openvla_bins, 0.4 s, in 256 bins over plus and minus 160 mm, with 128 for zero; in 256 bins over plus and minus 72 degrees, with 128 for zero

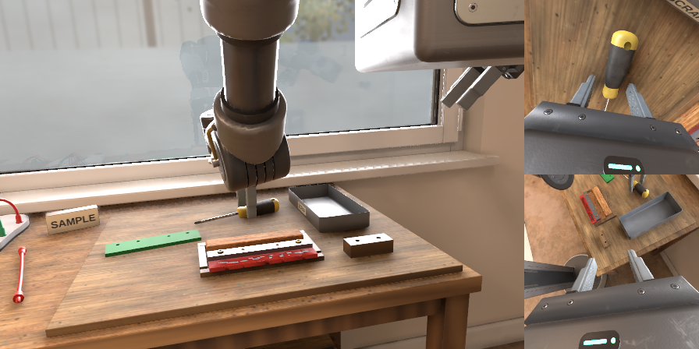R 333 -127 645, -61 76 22, 7 -23 97, 56. L -36 79 881, 5 97 23, 37 19 -91, 56. Camera 1048, -5 -97 -23

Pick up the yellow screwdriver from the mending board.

128 128 128 128 128 128 130 128 134 129 128 128 128 130
